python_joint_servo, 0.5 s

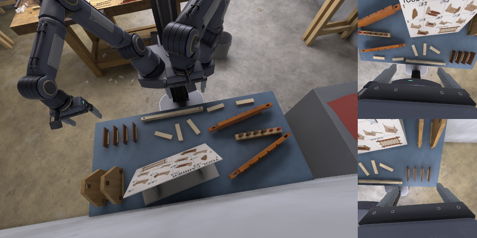R joints 15 15 -1 82 -19 79 -19, 442 -401 374, -1 0 -100, 12 -99 0, 102. L joints -39 29 -5 73 -14 89 36, 445 22 442, 0 0 -100, 0 -100 0, 110. Torso joints 590. Base. Camera 786 -4 947, -43 -3 -90, 15 98 -10
right.servo_j([0.254, 0.253, -0.019, 1.435, -0.339, 1.371, -0.335])
right.gripper.move(0.102)
left.servo_j([-0.678, 0.515, -0.093, 1.282, -0.244, 1.549, 0.622])
left.gripper.move(0.110)
torso.move(0.590)
base.move(0.000, 0.000, 0.000)

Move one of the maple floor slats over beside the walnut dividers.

right.servo_j([0.176, 0.362, 0.043, 1.773, -0.436, 1.008, -0.380])
right.gripper.move(0.038)
